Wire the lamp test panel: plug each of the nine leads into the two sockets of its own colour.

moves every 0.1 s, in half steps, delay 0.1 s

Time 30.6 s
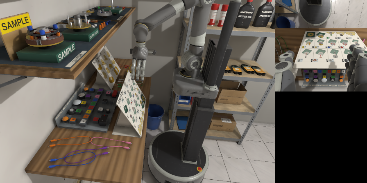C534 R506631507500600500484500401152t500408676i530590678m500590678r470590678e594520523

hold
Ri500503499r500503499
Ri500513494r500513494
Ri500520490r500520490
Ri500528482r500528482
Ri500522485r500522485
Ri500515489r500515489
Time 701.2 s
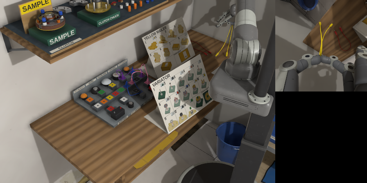C539 R663752749492596526401490506000t500489659i530607671m500507662r470595677e636651644

hold
hold
hold
hold
hold
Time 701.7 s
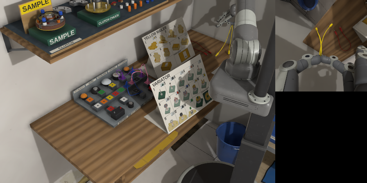C539 R663752749492596526401490506000t500489659i530607671m500507662r470595677e636651644

hold
hold
hold
hold
hold
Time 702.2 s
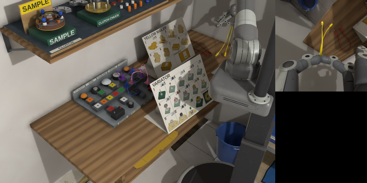C539 R663752749492596526401490506000t500489659i530607671m500507662r470595677e636651644

hold
hold
hold
hold
hold
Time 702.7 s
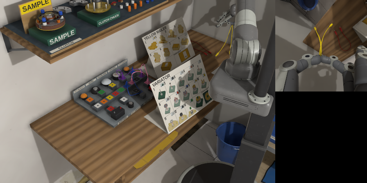C539 R663752749492596526401490506000t500489659i530607671m500507662r470595677e636651644

hold
hold
hold
hold
hold
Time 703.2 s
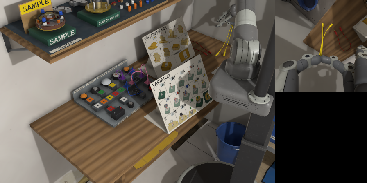C539 R663752749492596526401490506000t500489659i530607671m500507662r470595677e636651644

hold
hold
hold
hold
hold
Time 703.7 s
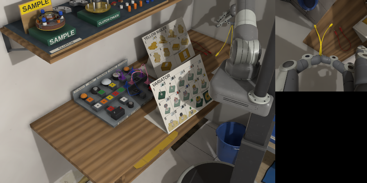C539 R663752749492596526401490506000t500489659i530607671m500507662r470595677e636651644

hold
hold
hold
hold
hold
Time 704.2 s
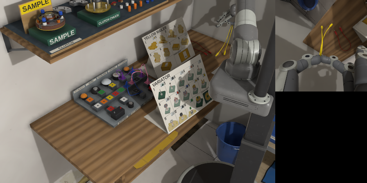C539 R663752749492596526401490506000t500489659i530607671m500507662r470595677e636651644

hold
hold
hold
hold
hold
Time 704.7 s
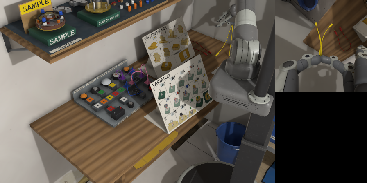C539 R663752749492596526401490506000t500489659i530607671m500507662r470595677e636651644

hold
hold
hold
hold
R484494486500506504500
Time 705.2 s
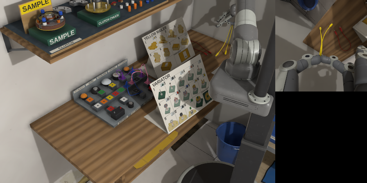C539 R663752749492596526401490506000t500489659i530607671m500507662r470595677e636651644

R468488474500514508500t500508495m500485491
R450480462498520510500t500509494m500484490
R438476454498524514500
R434476452498524516500
R436476452498524514500
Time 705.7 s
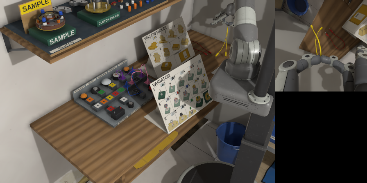C539 R649747738486595528405479525000t500489659i530607671m500507662r470595677e629635636

R438476452498524514500
R436478452496522514500
R436480452496520514500
R436480452498518512500
R436482450496516512500
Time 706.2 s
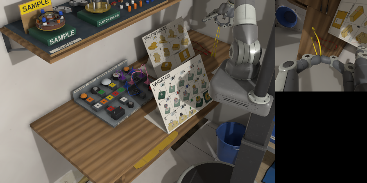C539 R633742726481594530415469543000t500489659i530607671m500507662r470595677e623624627

R434486448496512512500
R434490448496510510500
R436492448496506508500e474470466
R436492448496502508500
R436494448496502508500
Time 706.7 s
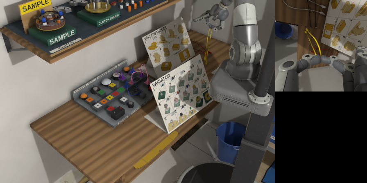C539 R613738710474592529423462552000t500489659i530607671m500507662r470595677e616612614

R438496448496500506500
R438496448496498506500
R436496446496498506500
R436496446496498506500
R436496446496498506500
